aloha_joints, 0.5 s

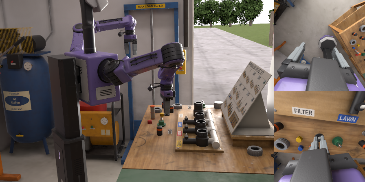R joints 128 58 40 131 -64 -76 109, 383 -220 52, 0 0 -100, -41 -91 0, 10. L joints 152 47 42 90 -13 -118 66, 494 319 327, 0 0 -100, 0 -100 0, 94. Torso joints 751. Base. Camera -601 -1491 553, 52 82 -23, 84 -54 -4
[2.659, 0.828, 0.734, 1.565, -0.235, -2.051, 1.158, 1.00, 2.240, 1.005, 0.694, 2.281, -1.110, -1.335, 1.898, 0.11, 0.751, 0.000, 0.000, 0.000]

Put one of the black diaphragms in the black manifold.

[2.660, 0.826, 0.734, 1.564, -0.234, -2.053, 1.158, 1.00, 2.588, 1.559, 0.528, 2.263, -0.983, -1.879, 1.858, 0.00, 0.750, 0.000, 0.000, 0.000]
